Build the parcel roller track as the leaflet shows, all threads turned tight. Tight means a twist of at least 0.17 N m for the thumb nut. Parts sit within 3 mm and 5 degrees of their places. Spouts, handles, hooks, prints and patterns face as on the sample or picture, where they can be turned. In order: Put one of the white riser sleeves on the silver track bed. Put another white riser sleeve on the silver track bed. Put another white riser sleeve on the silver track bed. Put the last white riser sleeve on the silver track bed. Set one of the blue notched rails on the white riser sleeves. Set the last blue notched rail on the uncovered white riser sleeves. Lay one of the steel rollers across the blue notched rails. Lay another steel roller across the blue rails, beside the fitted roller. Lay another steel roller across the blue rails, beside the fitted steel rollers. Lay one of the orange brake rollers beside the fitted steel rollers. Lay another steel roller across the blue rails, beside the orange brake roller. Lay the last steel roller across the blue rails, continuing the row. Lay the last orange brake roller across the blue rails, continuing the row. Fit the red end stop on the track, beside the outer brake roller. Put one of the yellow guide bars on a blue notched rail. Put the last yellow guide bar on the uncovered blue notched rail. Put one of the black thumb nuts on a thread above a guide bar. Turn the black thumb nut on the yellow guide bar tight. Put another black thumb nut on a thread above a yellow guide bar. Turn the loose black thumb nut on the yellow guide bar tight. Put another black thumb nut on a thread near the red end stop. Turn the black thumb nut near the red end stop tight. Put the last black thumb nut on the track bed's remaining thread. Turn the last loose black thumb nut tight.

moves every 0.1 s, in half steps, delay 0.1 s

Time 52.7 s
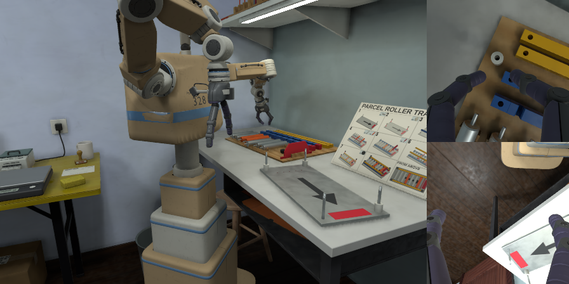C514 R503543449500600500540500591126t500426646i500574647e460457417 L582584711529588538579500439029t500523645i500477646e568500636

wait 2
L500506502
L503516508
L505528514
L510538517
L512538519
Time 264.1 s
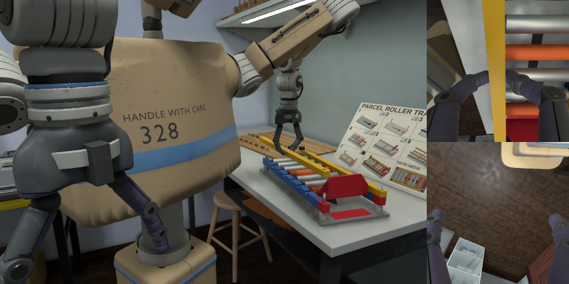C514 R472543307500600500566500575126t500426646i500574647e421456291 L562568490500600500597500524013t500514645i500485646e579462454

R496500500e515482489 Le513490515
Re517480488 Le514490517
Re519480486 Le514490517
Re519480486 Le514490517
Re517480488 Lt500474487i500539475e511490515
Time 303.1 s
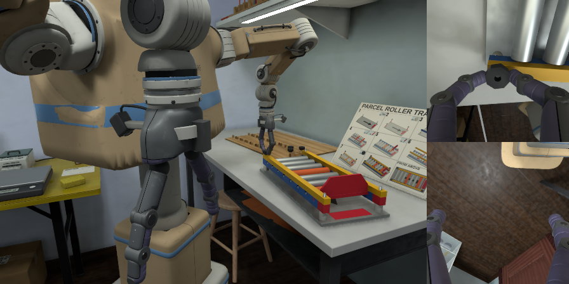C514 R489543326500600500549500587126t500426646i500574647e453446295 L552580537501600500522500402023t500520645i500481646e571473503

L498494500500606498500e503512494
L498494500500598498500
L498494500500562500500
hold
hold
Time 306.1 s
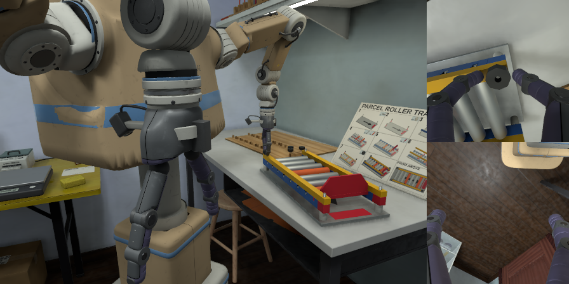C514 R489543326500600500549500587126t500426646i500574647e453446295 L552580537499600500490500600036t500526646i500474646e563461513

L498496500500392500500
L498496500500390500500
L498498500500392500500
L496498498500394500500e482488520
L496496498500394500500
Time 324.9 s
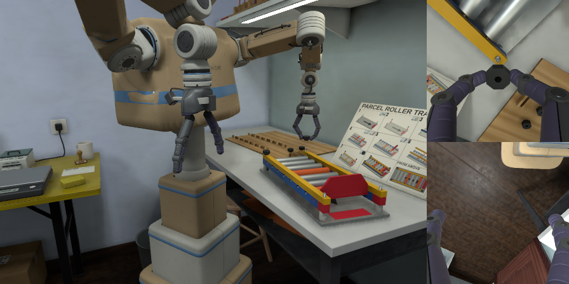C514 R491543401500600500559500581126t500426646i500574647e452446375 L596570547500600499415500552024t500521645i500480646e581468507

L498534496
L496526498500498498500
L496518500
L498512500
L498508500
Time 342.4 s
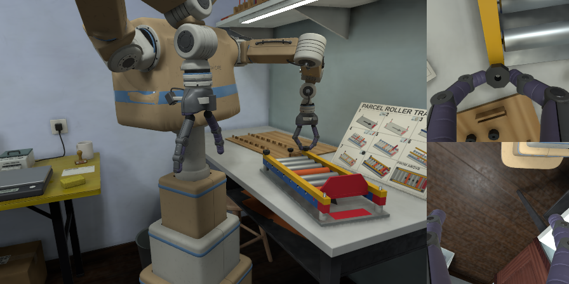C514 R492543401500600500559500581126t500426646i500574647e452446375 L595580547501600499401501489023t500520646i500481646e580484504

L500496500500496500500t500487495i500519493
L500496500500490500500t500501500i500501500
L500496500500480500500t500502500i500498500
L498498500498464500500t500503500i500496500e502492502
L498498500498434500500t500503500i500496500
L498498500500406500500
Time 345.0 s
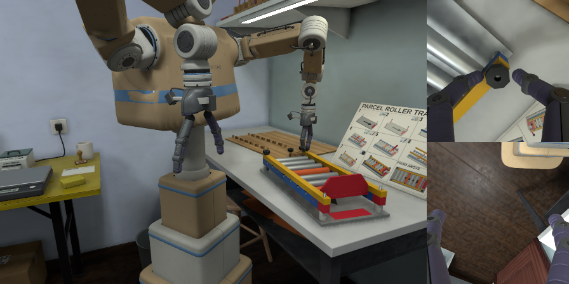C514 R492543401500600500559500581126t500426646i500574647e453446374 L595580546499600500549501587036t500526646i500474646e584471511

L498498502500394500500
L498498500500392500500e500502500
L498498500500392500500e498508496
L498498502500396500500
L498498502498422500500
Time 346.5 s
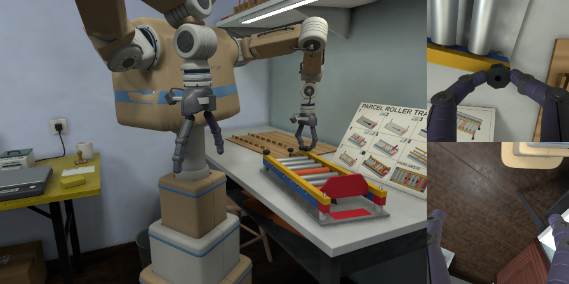C514 R492543401500600500559500581126t500426646i500574647e452446375 L595580546500600499461501592023t500521646i500481646e584472511

L498496500500608500500
L498496500500608500500
L498496500500606498500
L498496500500604498500
L498496502500606500500e493512489
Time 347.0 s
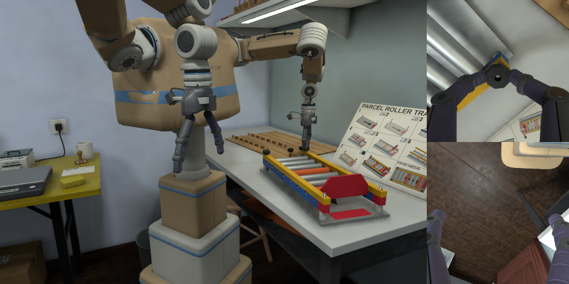C514 R492543401500600500559500581126t500426646i500574647e452446375 L595580546499600500557501582023t500520646i500481646e582477507

L498496502500610500500
L498496502500608498500
L498496502500606498500
L498496500502606500500e495506492
L500496502502608500500
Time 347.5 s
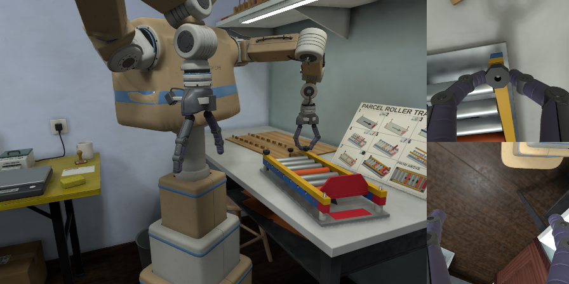C514 R492543401500600500559500581126t500426646i500574647e452446375 L595580546500600500600500498023t500520646i500481646e580481505

L500496502500606498500
L498496502500608498500
L500496502500606500500
L500496502500608500500
L500496502500610500500e500506502
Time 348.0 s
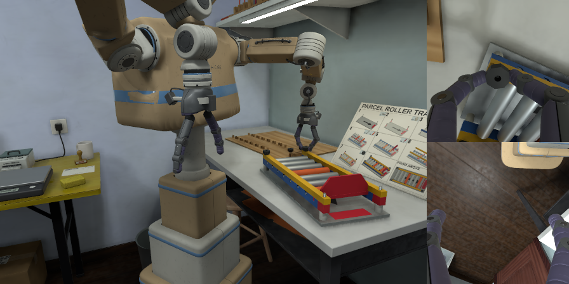C514 R491543401500600500559500581126t500426646i500574647e452446375 L595580546501600501553501415023t500520646i500481646e579484503

L500496502500610498500e505490506
L500496502500610498500
L500496502500610500500
L500496502500608500500e505494506
L500496502500608500500e507484507
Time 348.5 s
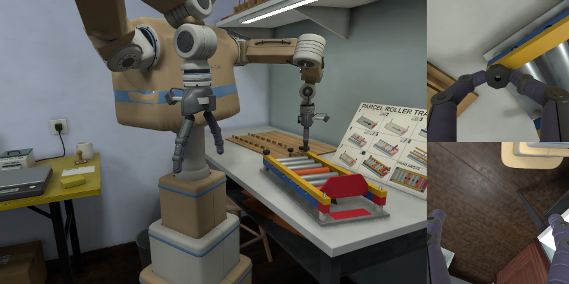C514 R491543401500600500559500581126t500426646i500574647e452446375 L595580547501600500457501410023t500520646i500481646e579486503

L498496502500602500500
L498496502500568500500
L495496509500526500500
hold
hold
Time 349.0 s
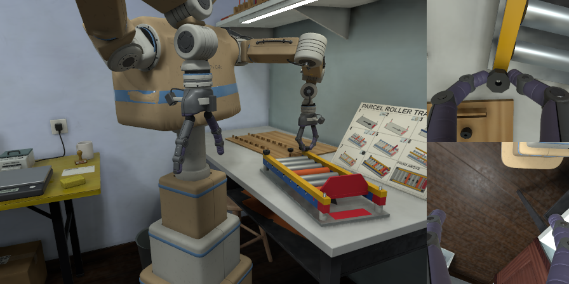C514 R492543400500600500559500581126t500426646i500574647e452446374 L596580545502600499410501457021t500520646i500482646e580484504

L493496511502496502500t500481492i500526488
L493496511502492502500t500493498i500510497
Lt500501500i500499500
Lt500503500i500497500
Lt500504500i500496500
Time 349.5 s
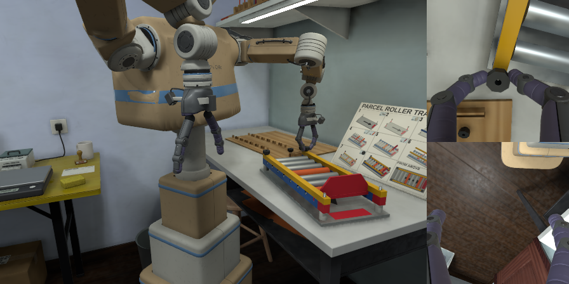C514 R492543401500600500559500581126t500426646i500574647e452446375 L596580545502600499411501454024t500521646i500480646e580484504

hold
hold
L500484500500498500500i500499500
L500468504t500501500i500498500
L501454516500490500500
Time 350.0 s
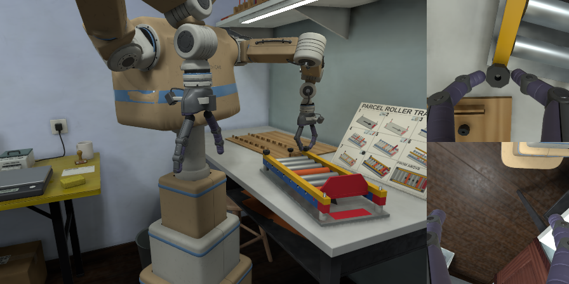C514 R492543401500600500559500581126t500426646i500574647e453446375 L595579546501600499411501454032t500525646i500477646e580483504

L505446532500478500500t500503500i500497500e516448527
L511452555500462500500e531446549
L515464575500448502500i500498500e538466565
L520480587500438502500
L521492595500432500500
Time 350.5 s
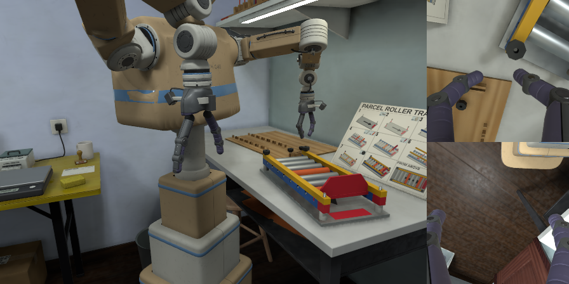C514 R491543401500600500559500581126t500426646i500574647e453446374 L598567557501600499427500432038t500528646i500473646e586472513

L521496599500430500500
L521498597500432500500
L521498595500432500500
L521498595500430500500
L520498593502432500500
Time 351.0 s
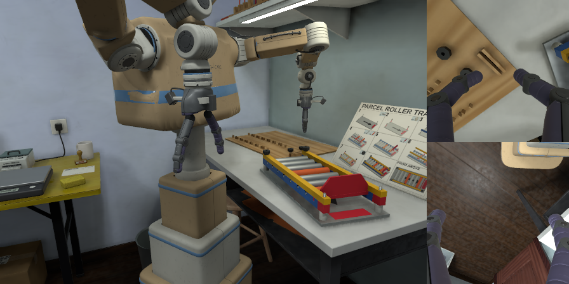C514 R492543401500600500559500581126t500426646i500574647e452446374 L604567583500600499482499402039t500528646i500473646e595472538

L520502593502434500500
L518516587500436498500e496504595
L515532577500444498500e492514589
L511548553502460498500e492526565
L507554530502476498500e494536541
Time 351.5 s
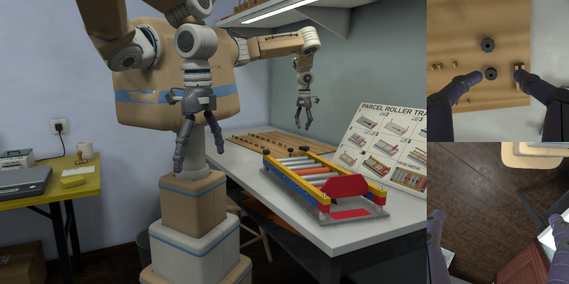C514 R492543401500600500559500581126t500426646i500574647e452446374 L609571607500600499540499408039t500528646i500473646e595473564

L503546512502488500500
L498532502
L496516498
hold
L498498500
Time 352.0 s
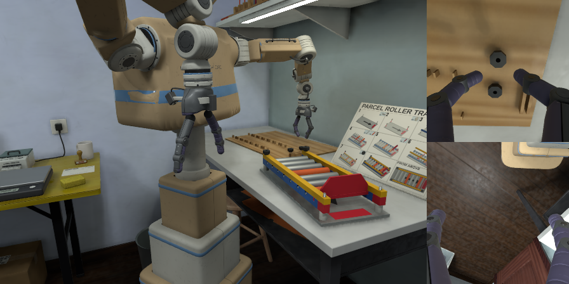C514 R492543401500600500559500581126t500426646i500574647e452446374 L611582611500600500551500414039t500528646i500473646e594480570

hold
hold
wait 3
L496496496
hold
hold
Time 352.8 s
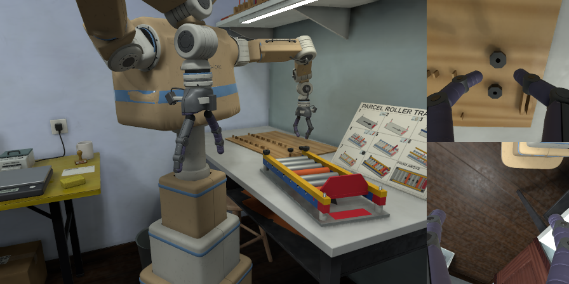C514 R492543401500600500559500581126t500426646i500574647e452446375 L611582611500600500550500414039t500528646i500473646e594480570

hold
L498506500
L498518500
L498532500
L496544500
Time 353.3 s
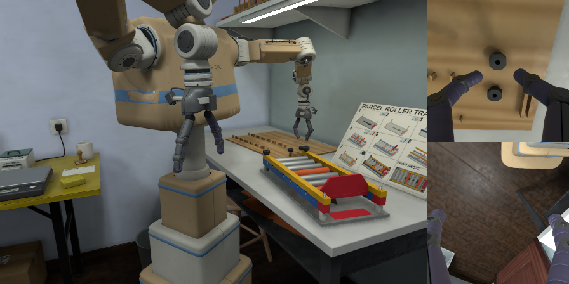C514 R492543401500600500559500581126t500426646i500574647e452446375 L611585611500600500550500414039t500528646i500473646e594482570

L498544500
L498538500
L498530498
L496520498t500495500i500504500
L496510500
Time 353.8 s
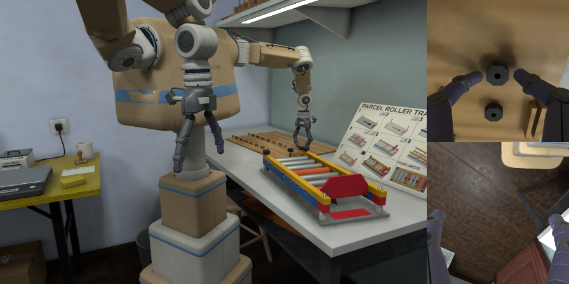C514 R492543401500600500559500581126t500426646i500574647e452446374 L611597611500600500550500414038t500528646i500473646e592490573

L498506500t500495500i500504500
Lt500495500i500504500
Lt500495500i500504500
Lt500495500i500504500
Lt500498499i500503499
Lt500494497i500509497
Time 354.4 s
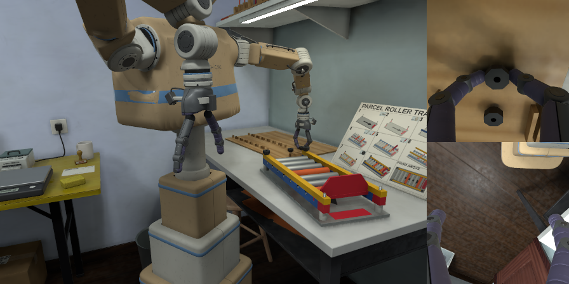C514 R492543401500600500559500581126t500426646i500574647e453446375 L611598611500600500550500414027t500521647i500478647e592492574

Lt500490496i500515495
Lt500489496i500516494
Li500516495
L498490498
L498476498
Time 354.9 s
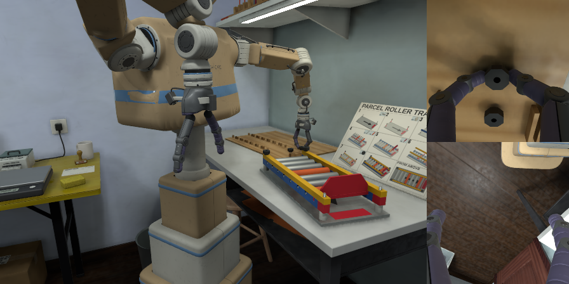C514 R492543401500600500559500581126t500426646i500574647e453446375 L611598611500600500550500414024t500520645i500479646e592492574

L496456498
L496436500
L494416497500498498500
L489402491500494500500e507424471
L478404480500488500500e505426461
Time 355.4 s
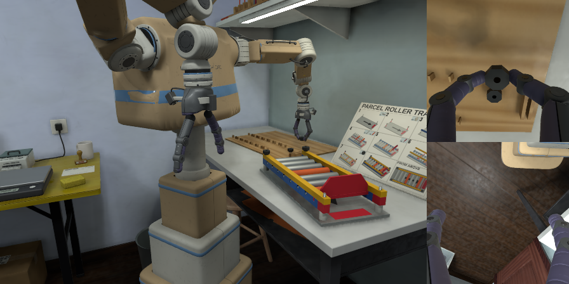C514 R492543401500600500559500581126t500426646i500574647e452446375 L610583610501600500551500414024t500520645i500479646e594483570

L463420467500480500500
L450444452498472502500
L441468441498466502500
L436484435500462502500
L438492435500460502500
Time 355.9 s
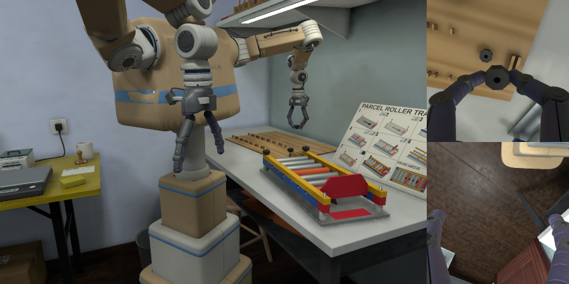C514 R492543401500600500559500581126t500426646i500574647e453446375 L599568599501600500570499429024t500520645i500479646e595467556

L451498442498462502500
L470498453498462502500
L489498463498462500500
L505498469498462500500
L520498478500462502500e494486482
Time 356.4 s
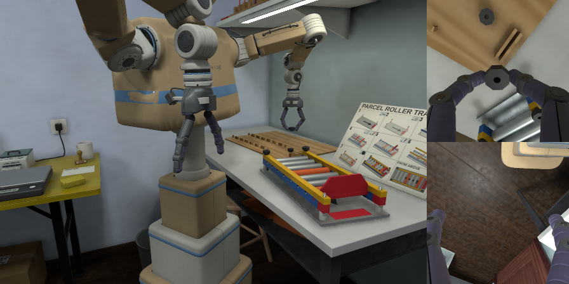C514 R492543401500600500559500581126t500426646i500574647e453446375 L591567585501600500591499458024t500520645i500479646e594464545

L533496483500462502500e495488486
L543496488500462500500
L551498491500462500500
L560496497500460498500
L566496500500460498500
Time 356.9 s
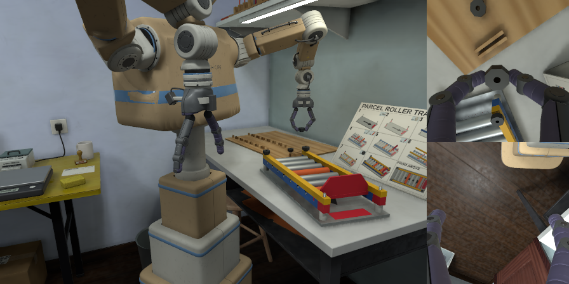C514 R492543401500600500559500581126t500426646i500574647e452446375 L602567582500600500600500493024t500520645i500479646e593462542

L571496504500462498500
L573496506500466500500
L561496505500472500500
L543498504500480498500
L522496502500488498500
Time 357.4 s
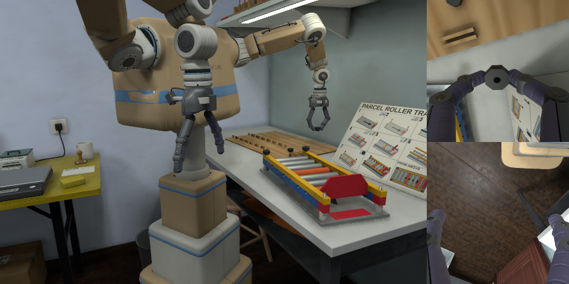C514 R492543401500600500559500581126t500426646i500574647e452446375 L621567583499600500597501524024t500520645i500479646e594462548

L506496501
hold
L498496498500500498500
hold
hold
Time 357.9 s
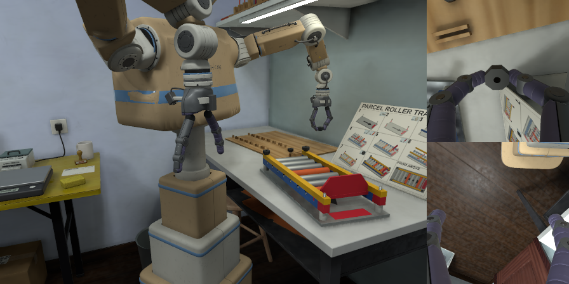C514 R492543401500600500559500581126t500426646i500574647e452446375 L623567583500600500596500527024t500520645i500479646e594463550

B501499496
B503494485
B506486470
B509479455
B512474442
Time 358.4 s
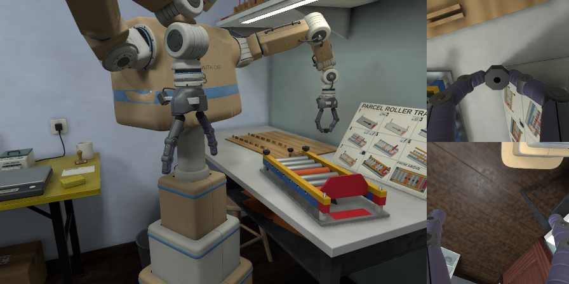C514 R485543397500600500564500577126t500426646i500574647e446446373 L627568570500600499598500521024t500520645i500479646e595463541

L496496498 B514470433
B514469431
B514468431
B513470435
B511475444
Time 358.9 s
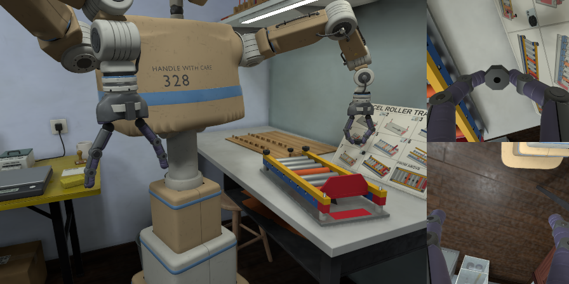C514 R455543380500600500581500559126t500426646i500574647e413446367 L636567513500600500600500497024t500520645i500479646e598463495

B509481456
B506486470
B503494486
hold
hold
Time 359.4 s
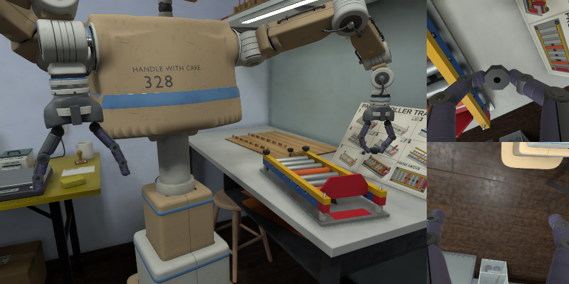C514 R439543376500600500587500549126t500426646i500574647e393446368 L634567486501600500599499485024t500520645i500479646e594463468

hold
hold
hold
hold
hold
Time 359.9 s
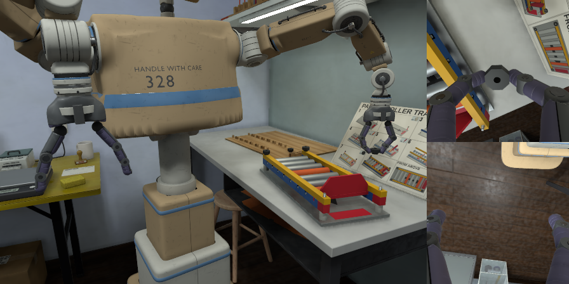C514 R440543376500600500587500549126t500426646i500574647e393446368 L635567487500600499599500485024t500520645i500479646e594463468

hold
L493496493500488500500
L488496481500474500500
L483496465500456500500
L480496458500444500500
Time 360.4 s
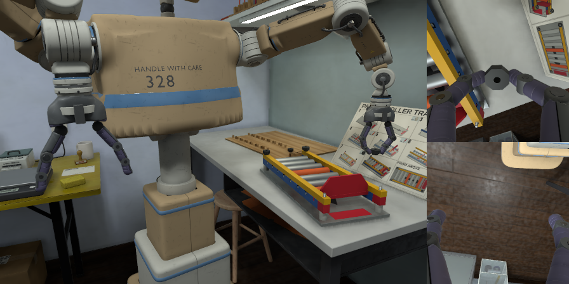C514 R440543376500600500587500549126t500426646i500574647e393446368 L634567484500600499600500498024t500520645i500479646e594462467

L478496452500436500500
L477496450500432500500
L477496450500432500500
L477496450500432500500e479494472
L477496450500432500500e476508460
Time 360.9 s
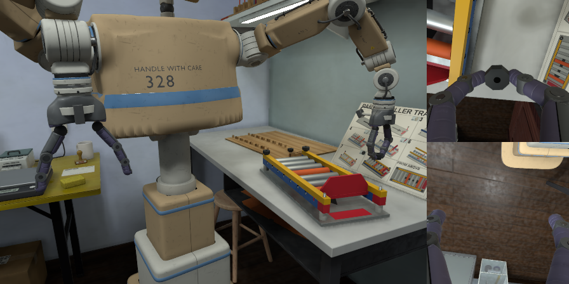C514 R440543376500600500587500549126t500426646i500574647e393446368 L628567470501600500583500556024t500520645i500479646e589457462

L477498450498432500500e472514454
L477496450498432500500e472516456
L477496450500432500500e470516457
L477496450500432500500e470516460
L478498452498432500500e473514468
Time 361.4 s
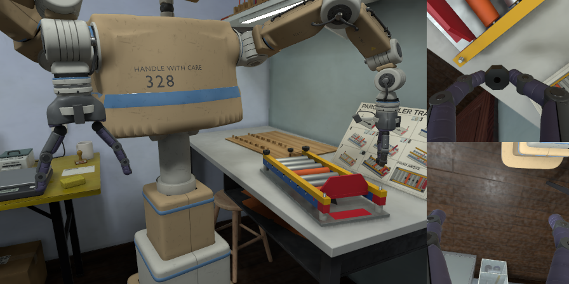C514 R440543376500600500587500549126t500426646i500574647e393446368 L623567456501600500534499594024t500520645i500479646e581460451

L478498454498432500500e476510474
L480496456498438500500e483498485
L485496465498452500500
L490496477498468500500
L493498489500482500500
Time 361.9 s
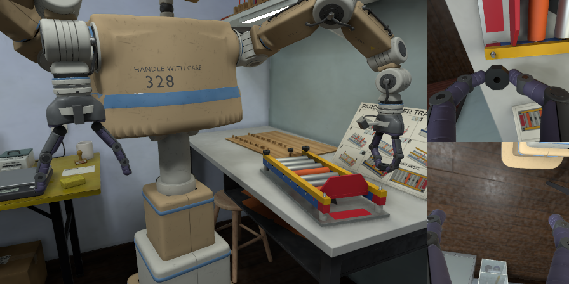C514 R440543376500600500587500549126t500426646i500574647e393446368 L618567445501600500482500598024t500520645i500479646e575460445

L496498496500492500500
hold
hold
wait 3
L500498502
hold
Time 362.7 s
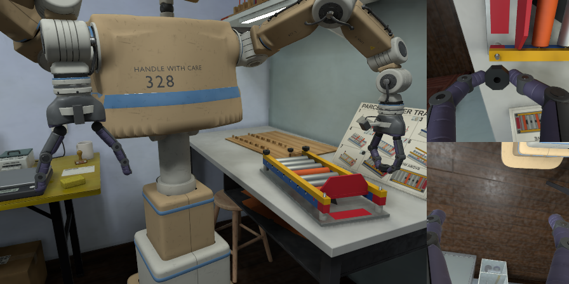C514 R440543376500600500587500549126t500426646i500574647e393446368 L618567444501600500476501597024t500520645i500479646e575460445

hold
hold
L496506502500496500500
L494516503500494502500
L492528501500492502500
L492536501498492502500
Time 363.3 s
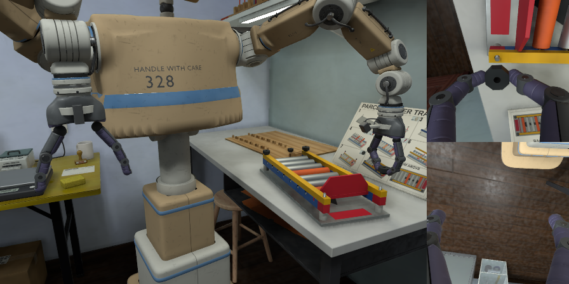C514 R440543376500600500587500549126t500426646i500574647e393446368 L618569444500600500474500597024t500520645i500479646e576461445

L494532501498494500500
L496526502t500490497i500516494
L496518500
L498512500
L498508502
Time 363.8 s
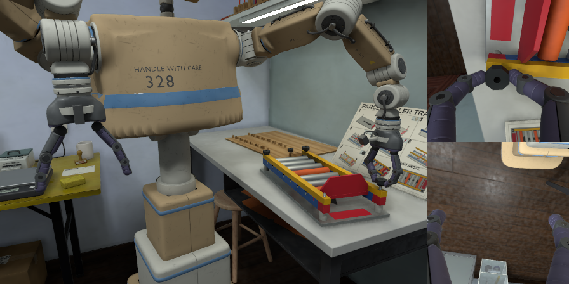C514 R440543376500600500587500549126t500426646i500574647e393446368 L616578444499600499470500595024t500520646i500480646e577467444

L498506502500502500500
L500504502500514500500
L500502502500534500500
L500498502500568500500e489526485
L500498502500596500500
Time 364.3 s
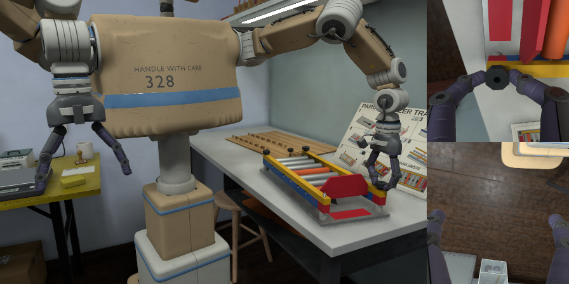C514 R440543376500600500587500549126t500426646i500574647e393446368 L617580443499600499481500598024t500520646i500480646e578470444

L498498502500610500500
L498498502500610500500
L498500502500612500500
L498498502500610500500
L498498502500610500500
